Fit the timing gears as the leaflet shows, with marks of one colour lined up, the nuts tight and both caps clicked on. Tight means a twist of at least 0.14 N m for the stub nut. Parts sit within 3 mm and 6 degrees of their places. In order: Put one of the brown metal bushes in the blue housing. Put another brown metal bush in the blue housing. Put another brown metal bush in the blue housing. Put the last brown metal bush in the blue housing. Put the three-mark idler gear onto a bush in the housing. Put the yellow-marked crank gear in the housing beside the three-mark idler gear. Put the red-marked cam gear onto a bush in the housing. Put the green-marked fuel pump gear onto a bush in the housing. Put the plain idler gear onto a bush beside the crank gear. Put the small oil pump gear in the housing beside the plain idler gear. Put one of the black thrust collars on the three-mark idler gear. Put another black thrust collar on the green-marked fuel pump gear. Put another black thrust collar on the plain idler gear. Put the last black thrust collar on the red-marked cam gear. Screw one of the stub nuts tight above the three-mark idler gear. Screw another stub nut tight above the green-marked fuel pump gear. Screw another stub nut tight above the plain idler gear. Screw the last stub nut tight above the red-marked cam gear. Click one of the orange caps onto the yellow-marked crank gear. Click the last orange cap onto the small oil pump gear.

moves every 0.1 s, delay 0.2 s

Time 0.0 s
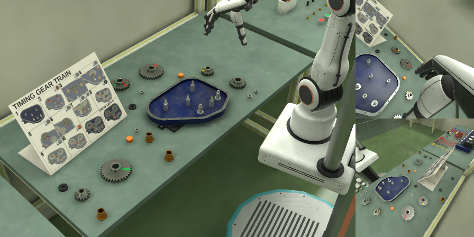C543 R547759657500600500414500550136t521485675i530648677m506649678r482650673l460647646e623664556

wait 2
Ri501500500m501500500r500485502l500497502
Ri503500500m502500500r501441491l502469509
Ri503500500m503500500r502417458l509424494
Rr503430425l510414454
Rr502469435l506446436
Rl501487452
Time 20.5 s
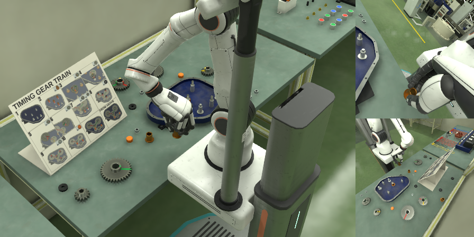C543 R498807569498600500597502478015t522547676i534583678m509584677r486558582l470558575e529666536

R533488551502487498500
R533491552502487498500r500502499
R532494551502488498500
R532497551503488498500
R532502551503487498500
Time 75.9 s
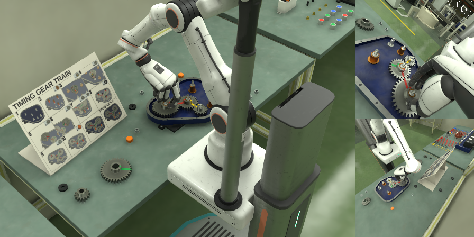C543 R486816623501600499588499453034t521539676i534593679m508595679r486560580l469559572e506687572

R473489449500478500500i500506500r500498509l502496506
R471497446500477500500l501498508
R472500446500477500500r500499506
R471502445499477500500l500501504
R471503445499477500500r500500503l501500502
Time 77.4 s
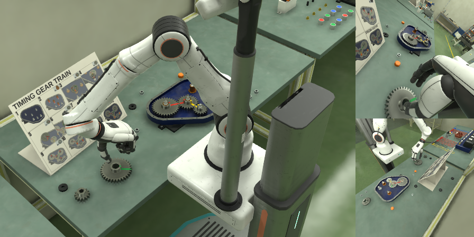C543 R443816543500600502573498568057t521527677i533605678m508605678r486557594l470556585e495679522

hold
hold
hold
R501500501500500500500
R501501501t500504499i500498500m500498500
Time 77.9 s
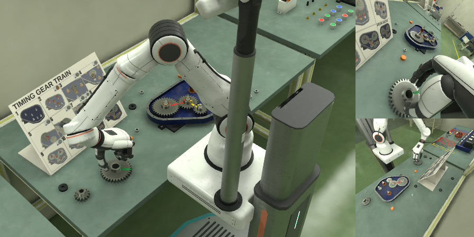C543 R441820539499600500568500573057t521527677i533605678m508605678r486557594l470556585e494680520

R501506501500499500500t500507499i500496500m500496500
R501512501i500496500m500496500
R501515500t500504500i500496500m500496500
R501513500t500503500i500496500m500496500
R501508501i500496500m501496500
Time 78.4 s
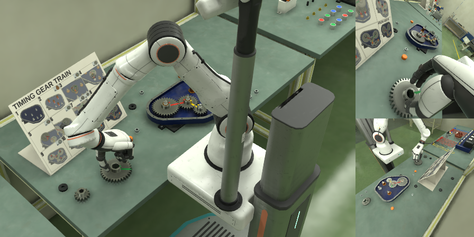C543 R441823540499600500567500574047t522533676i533602678m508602678r486557594l470556585e492681520

Rt500503500i500496500m501496500
Ri500496500m500496500
Rt500504500i500495500m500496500
Rt500504500i500495500m500496500
Rt500505500i500495500m500501500
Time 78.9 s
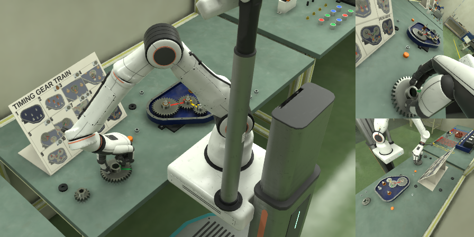C543 R441826540499600500567501574040t521535676i534597678m509596678r486557594l470556585e490682520

Rt500505500i500495500m500501500
Rt500506500i500494500
Rt500506500i500499500
R501503500t501507498i499496499m500497499l500500499
Rt502521494i498489497m499490497r499501496l500500497
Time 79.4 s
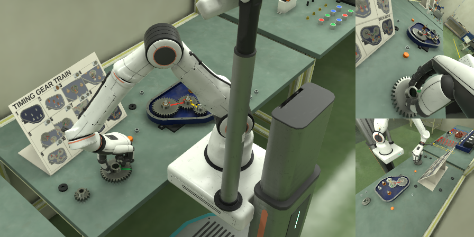C543 R441826540499600500567501574035t521538677i534592678m509595678r486557594l470556585e490682520

R502502500t503533489i497481494m499484494r500500496l501500496
R501500500t504536487i497480493m499484494r500500496l501501496
R501498500t503536487i497479493m500484494r500500496l501501496
R502495500r500500496l501501496
R502492501500501500500r500501496
R502488502500502500500t504536487r500501496l500501497
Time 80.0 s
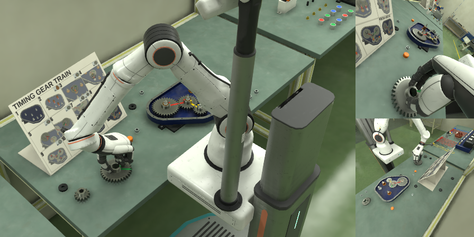C543 R441826540499600500567500574029t522541676i534591678m508593677r486557589l470557580e490682520

R503481504500504500500
R506471508500508500500r499501496l500501497
R511469516500511500500
R516472524500513500500r499501497l500501497
R522475533500516500500
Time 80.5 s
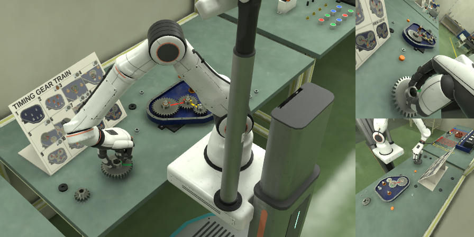C543 R442819541499600500573500569029t520541676i534590678m509593678r486558583l470558575e494679522

R526476540500518500500r500502498
R531478546500520499500
R534480550501522499500
R535482552501523499500
R536484554501523499500
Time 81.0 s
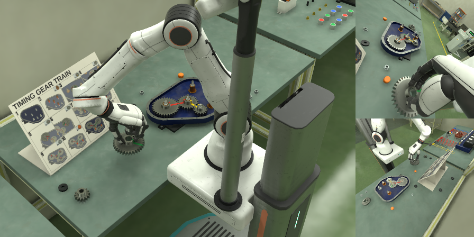C543 R453808558499600499588501547029t520541676i534590678m509593678r486560580l469559572e505673532

R536486554501522499500
R536487554502522499500
R535488554502522499500
R536490554501523499500
R536492554501523499500
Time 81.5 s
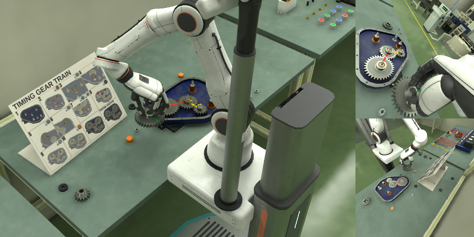C543 R472800587499600499600501506029t520541676i534590678m509593678r486560579l469559572e513671544

R536493555502522499500
R536494554502522499500
R536495553501522499500
R535497552501521499500t506536487m499483493r499501500
R533499549501520499500
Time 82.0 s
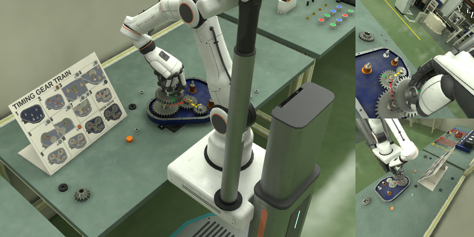C543 R493797620499600500591501459029t520541676i534590678m509593678r486560579l469559572e516676561

R529501543501518499500
R525503536502515500500
R520505529502512500500
R516506523502510500500
R510506516502508499500
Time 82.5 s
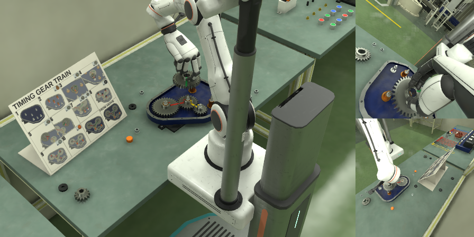C543 R509798644500600499572499431029t521541676i534590678m509592678r485561580l469559572e520687581

R506506509501505500500
R503504503501503500500
R501501501501502500500
R500499500
hold
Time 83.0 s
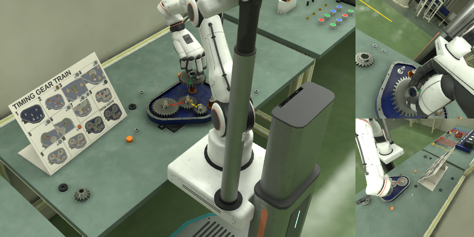C543 R516804654500600500559500420029t521541676i534590678m509592678r485561580l469559572e522694589

hold
hold
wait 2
R500495498
hold
hold
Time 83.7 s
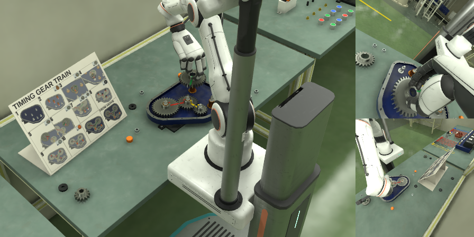C543 R516805654500600500559500419029t521541676i534590678m509592678r485561580l469559572e522694590

R500496498
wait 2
R501500499499501501500
R501504499
R502508499499501501500
R501509499
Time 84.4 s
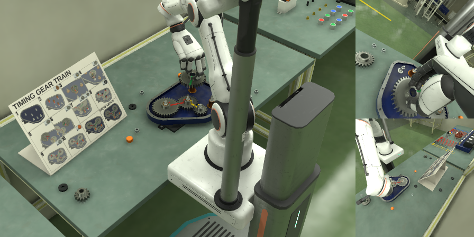C543 R515805654500600500558500419029t521541676i534590678m509592678r485561580l469559572e522694590

R500508499
R500505499
R500502499
R500502498
R500503498
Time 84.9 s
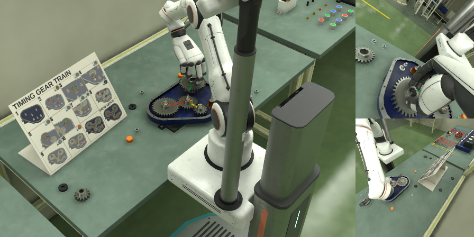C543 R516812654499600499558500418029t521541676i534590678m509592678r485561580l469559572e522697593

R500504499
R500504499
R501503499
R501503499500499500500
R500504499
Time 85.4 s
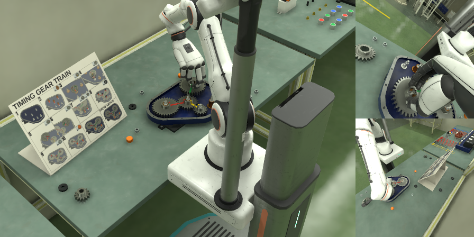C543 R516816654499600499558500418029t521541676i534590678m509592678r485561580l469559572e521699594

R500503498
R500501498
hold
hold
R500500499t502519495i498489497m500492497
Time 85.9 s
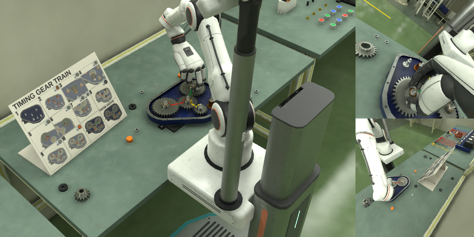C543 R516819654499600499558499419029t522541676i534590678m509592678r485561580l469559572e521701595

Rt499500500i500499500m500499500
R500499499t500499500i500501500m500501500
R500497499t500499500i500502500m500501500
R500492499t500499500i500502500m500502500
R503484500t500498500i500502500m500502500
R516473504501499500500t500492499i499509499m500508499r500498505l501498504
R532467510t500489500i499512500m500511500l500498505
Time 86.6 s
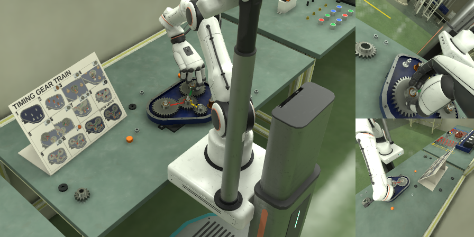C543 R516818654499600499558500419034t521539677i534594679m509595678r485561580l469559572e521700594

R547478515i500509500m500508500r501496506l501498508
R557493519i500504500r500499507l501499506
R561504520500499499500t500499500r500499506l500500504
R560509519r500501505l500500502
R559513519501499498500r500500503l500500502
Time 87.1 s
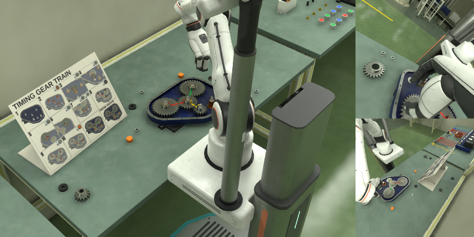C543 R535807661498600500559501419056t521528677i534605678m509605678r486557587l469556580e530696594

R556517518r500500503l501500502
R542520513
R526520508l501499501
R512515504
R505509501
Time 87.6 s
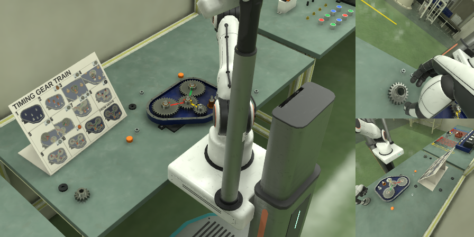C543 R564815671499600499560500420056t521528677i534605678m509605678r486557593l469556584e542705601

hold
R500501499
hold
hold
R499505498501499500500t500503500i500497500m500497500
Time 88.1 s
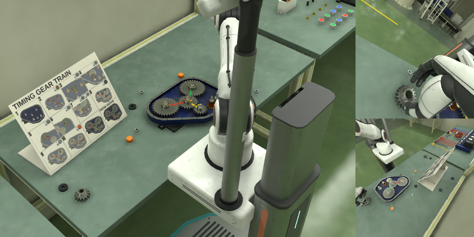C543 R568820672500600500560500420056t521528677i534605678m509605678r486557594l470555584e544708603

R499512498t500505500i500495500m500495500
R500514499i500495500
R500511499t500504500i500495500m500495500
R500505499t500504500i500495500m500495500
Ri500495500m500495500
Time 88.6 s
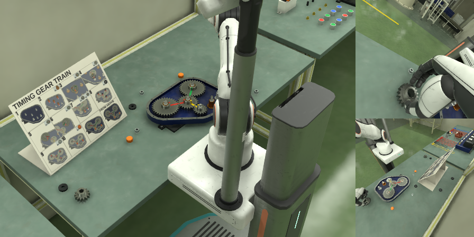C543 R568824672500600501561500421047t521532676i533601678m509601678r486557594l470555584e544709604

Rt500504500i500499500m500495500
Rt500504500m500495500
Rt500504500i500501500m500495500
Rt500504500m500499500
Rt500506499i500495499m500497499r500500499
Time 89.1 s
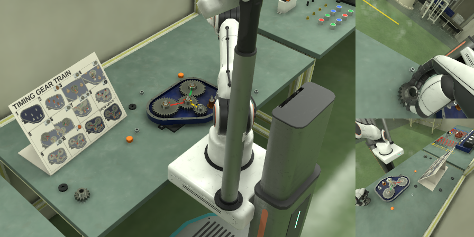C543 R568826672500600501561500421037t522537677i534598678m509593678r486557594l470555584e544710605

Rt501519495i499488497m500490496r500500496l500501497
Rt503532489i498483495m500484493l501501496
R500497498t503535487i498485495m499482492r500500496
R500491498t502528491i498488497m499484494r500500496l501501496
R497475496500497500500t502525492i498489497m499485494r500500496
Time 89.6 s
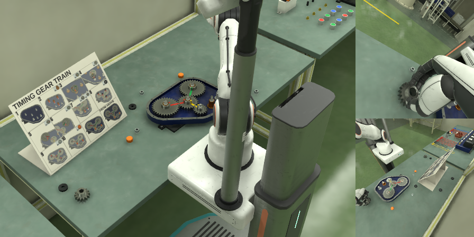C543 R568826672500600501561501421030t522541676i533593677m509592678r486557591l470556582e544710605

R493460491500493500500t502528491i498487497m500483494r500501496l500501497
R486453479501490499500t502532489i498485496m500481493r500501496l500501497
R478454468500488499500t502534488i498484495m500481492r500501496l500501497
R471461460499488500500r500501496l500501497
R468470456499489500500l500501497
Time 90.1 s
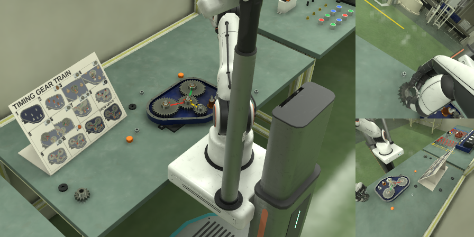C543 R563810666500600502570501429029t523542676i533593677m508592678r486558584l470558576e541697596

R466478452499489499500r499502498
R464484450499488499500
R464493451499488500500
R467502454498489500500t501534488r500502499
R475510465498491500500
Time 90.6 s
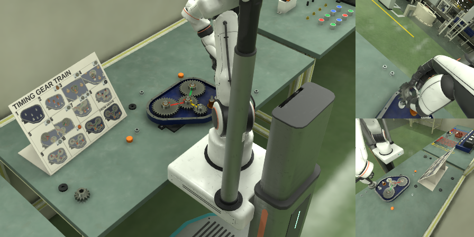C543 R545797642500600503585501447029t523542676i533592677m509591678r486560580l469559572e534676571

R486515479498494500500
R494513490498497501500
R498508496499499501500
hold
R500499499
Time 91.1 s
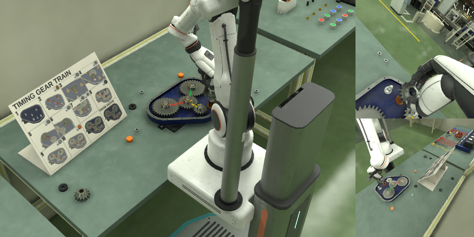C543 R535804628500600501591500458029t522542676i533592677m509592678r486561580l469559572e531672562

hold
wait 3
R501498500
hold
R500499500
hold
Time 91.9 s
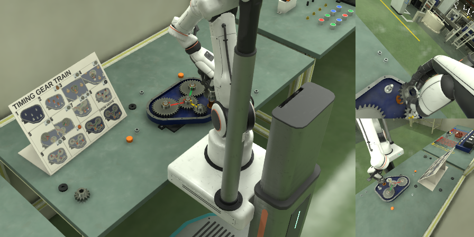C543 R535804628500600501591500458029t522542676i533592677m509592678r486561580l469559572e530673563

hold
R500501499500497500500
R499505499500495500500
R499510499
R500512499
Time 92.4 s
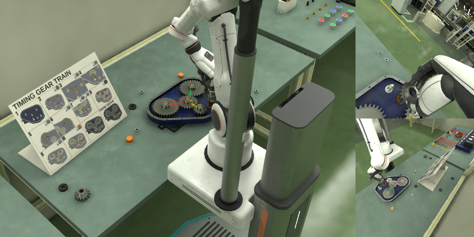C543 R535805628500600501591500460029t522542676i533592677m509592678r486561580l469559572e530673563

R501510499
R501507499
R501505499
R500505499
R500505499
